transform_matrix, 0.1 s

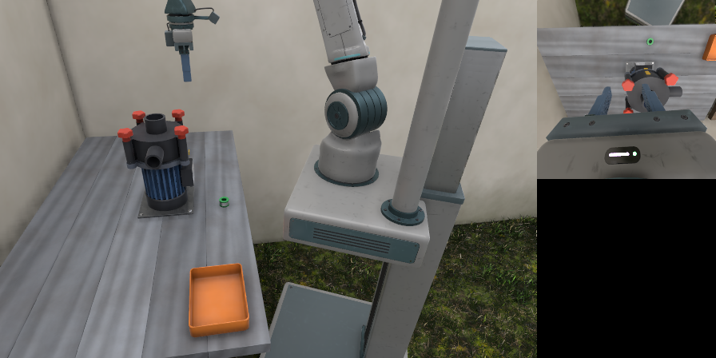R 534 -67 1134, -1 0 -100, -50 87 1, 55. Base. Camera 30 814 1401, 24 -82 -52, -96 -29 2
matrix: -0.865 -0.502 -0.010 0.534 -0.502 0.865 0.001 -0.067 0.008 0.006 -1.000 1.134; gripper: 0.055
base: 0.000 0.000 0.000

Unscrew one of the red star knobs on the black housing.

matrix: -0.961 -0.275 -0.004 0.569 -0.275 0.961 0.003 -0.036 0.003 0.004 -1.000 1.113
